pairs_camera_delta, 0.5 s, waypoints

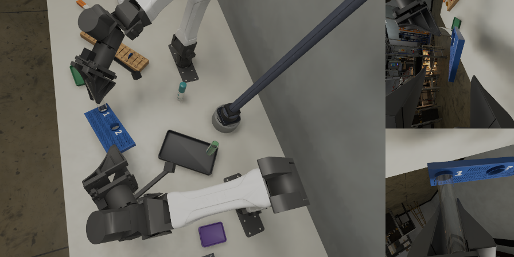R -278 -87 708, -46 89 6, 78 43 -45, 24. L -189 74 627, -58 -61 54, 3 65 76, 75. Camera 807, 18 -41 -90

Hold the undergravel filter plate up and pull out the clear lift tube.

R: position x=+0 y=+0 z=+0 rotation rx=+0.0 ry=-0.1 rz=+0.0 grip=-10 | L: position x=-27 y=-28 z=+32 rotation rx=+0.7 ry=+0.9 rz=+0.3
